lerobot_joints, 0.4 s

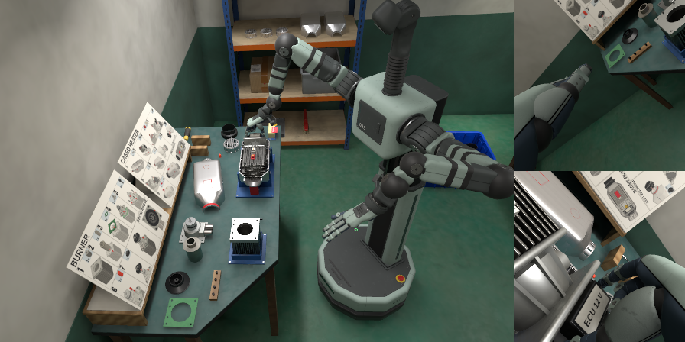R joints 135 28 -37 121 -19 28 -15, 392 -472 957, 1 0 -100, 86 -50 1, 47, tips 13 -1 105, 13 79 106, 5 37 58, -9 36 50. L joints 152 74 49 118 68 -6 -60, 453 328 1154, -1 0 -100, -97 26 1, 25, tips 46 -87 63, 22 -121 81, 4 -129 85, -15 -122 82. Torso joints 822. Base. Camera 959 849 2060, -29 -67 -68, -89 45 -7
{"right_j1.pos": 135.1, "right_j2.pos": 28.3, "right_j3.pos": -37.3, "right_j4.pos": 120.9, "right_j5.pos": -18.6, "right_j6.pos": 28.3, "right_j7.pos": -15.0, "right_grip.pos": 58, "right_thumb_x.pos": 12.8, "right_thumb_y.pos": -1.1, "right_thumb_z.pos": 104.7, "right_index_x.pos": 12.5, "right_index_y.pos": 79.2, "right_index_z.pos": 105.6, "right_middle_x.pos": 5.1, "right_middle_y.pos": 36.9, "right_middle_z.pos": 58.3, "right_ring_x.pos": -8.8, "right_ring_y.pos": 35.6, "right_ring_z.pos": 50.1, "left_j1.pos": 152.1, "left_j2.pos": 73.8, "left_j3.pos": 49.3, "left_j4.pos": 118.1, "left_j5.pos": 67.6, "left_j6.pos": -6.0, "left_j7.pos": -60.2, "left_grip.pos": 31, "left_thumb_x.pos": 46.4, "left_thumb_y.pos": -87.4, "left_thumb_z.pos": 62.5, "left_index_x.pos": 22.2, "left_index_y.pos": -121.2, "left_index_z.pos": 80.9, "left_middle_x.pos": 3.7, "left_middle_y.pos": -129.0, "left_middle_z.pos": 85.4, "left_ring_x.pos": -14.7, "left_ring_y.pos": -121.6, "left_ring_z.pos": 81.7, "t1.pos": 822.0, "forward.pos": 0.0, "left.pos": 0.0, "turn_left.pos": 0.0}

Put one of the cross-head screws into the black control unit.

{"right_j1.pos": 140.6, "right_j2.pos": 25.1, "right_j3.pos": -40.3, "right_j4.pos": 123.2, "right_j5.pos": -18.6, "right_j6.pos": 24.8, "right_j7.pos": -14.6, "right_grip.pos": 58, "right_thumb_x.pos": 13.0, "right_thumb_y.pos": -0.9, "right_thumb_z.pos": 104.7, "right_index_x.pos": 12.6, "right_index_y.pos": 79.0, "right_index_z.pos": 105.5, "right_middle_x.pos": 5.1, "right_middle_y.pos": 36.9, "right_middle_z.pos": 62.3, "right_ring_x.pos": -8.7, "right_ring_y.pos": 34.2, "right_ring_z.pos": 55.4, "left_j1.pos": 152.1, "left_j2.pos": 73.9, "left_j3.pos": 49.3, "left_j4.pos": 118.1, "left_j5.pos": 67.7, "left_j6.pos": -6.1, "left_j7.pos": -60.3, "left_grip.pos": 31, "left_thumb_x.pos": 46.7, "left_thumb_y.pos": -87.8, "left_thumb_z.pos": 62.8, "left_index_x.pos": 22.3, "left_index_y.pos": -122.4, "left_index_z.pos": 79.9, "left_middle_x.pos": 3.8, "left_middle_y.pos": -129.3, "left_middle_z.pos": 85.2, "left_ring_x.pos": -14.9, "left_ring_y.pos": -121.4, "left_ring_z.pos": 81.8, "t1.pos": 822.0, "forward.pos": 0.0, "left.pos": 0.0, "turn_left.pos": 0.0}
